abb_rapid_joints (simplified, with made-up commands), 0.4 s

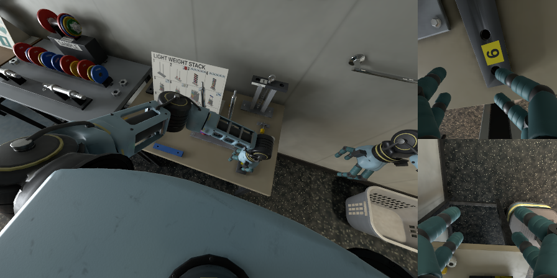R joints 37 72 -51 91 -105 79 11, 444 -440 162, 0 0 -100, -100 -7 0, 64, tips 19 -40 131, 19 40 131, -19 40 131, -19 -41 131. L joints 62 0 -104 81 -118 79 -16, 345 -64 69, 1 9 -100, -26 -96 -9, 58, tips 18 17 131, 19 -58 131, -19 -57 131, -19 17 131. Torso joints 774. Base. Camera 112 19 713, 42 16 -90, 34 -94 0
T_ROB_R: MoveAbsJ [37.4,72.2,-50.6,91.4,-104.6,78.7,11.1], v10, fine, tool0;
T_ROB_R: g_MoveTo 64.2;
T_ROB_R: Set_thumb [18.9,-40.2,130.8];
T_ROB_R: Set_index [18.6,40.2,131.0];
T_ROB_R: Set_middle [-18.6,40.4,130.9];
T_ROB_R: Set_ring [-18.6,-40.6,131.3];
T_ROB_L: MoveAbsJ [61.8,-0.5,-103.8,80.8,-117.8,78.7,-16.2], v10, fine, tool0;
T_ROB_L: g_MoveTo 58.2;
T_ROB_L: Set_thumb [18.2,16.9,131.0];
T_ROB_L: Set_index [18.6,-57.5,131.2];
T_ROB_L: Set_middle [-18.6,-57.0,131.2];
T_ROB_L: Set_ring [-18.6,17.0,130.9];
Set_torso [773.9];
Set_base [0.0,0.0,0.0];

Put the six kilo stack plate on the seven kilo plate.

T_ROB_R: MoveAbsJ [37.3,72.3,-50.6,91.5,-104.6,78.7,11.1], v10, fine, tool0;
T_ROB_R: Set_thumb [18.9,-40.0,130.8];
T_ROB_R: Set_index [18.6,41.2,130.9];
T_ROB_R: Set_middle [-18.6,41.4,130.9];
T_ROB_R: Set_ring [-18.6,-40.3,131.3];
T_ROB_L: MoveAbsJ [59.8,-10.6,-99.2,56.5,-115.2,75.9,-14.9], v300, fine, tool0;
T_ROB_L: g_MoveTo 57.7;
T_ROB_L: Set_thumb [18.3,16.9,131.1];
T_ROB_L: Set_index [18.6,-57.0,131.1];
T_ROB_L: Set_middle [-18.6,-57.1,131.1];
T_ROB_L: Set_ring [-18.6,17.3,131.0];
Set_base [0.0,0.1,0.0];
